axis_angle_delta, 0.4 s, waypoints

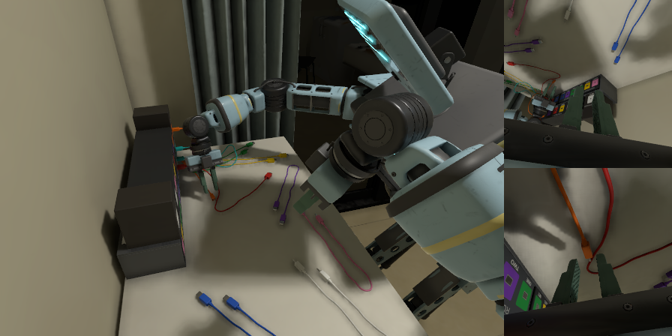R 619 -281 821, -9 40 -91, -98 -20 1, 25. L 488 159 1092, 30 -41 -86, 80 60 -1, 14. Base. Camera 668 521 1433, -19 -81 -56, -97 25 -2

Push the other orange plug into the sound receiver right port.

right position: 0.0 0.0 -2.8; rotation: 0.68 0.27 0.68 0.3
left position: 0.0 0.0 0.0; rotation: 0.13 0.99 0.01 0.1
base: 0.0 0.0 0.0
